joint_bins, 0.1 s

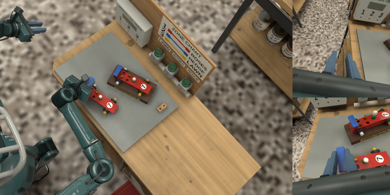R joints 77 -9 -84 89 -147 79 70, 469 211 131, 66 35 -67, 46 -89 -1, 19. L joints 40 124 -65 125 -127 10 53, 383 518 157, 80 9 -59, 10 -99 -1, 23. Torso joints 342. Base. Camera 299 -289 1420, 26 24 -94, 88 -46 12

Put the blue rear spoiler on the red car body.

125 128 125 127 124 126 130 0 128 128 128 128 128 128 128 53 128 128 128 128
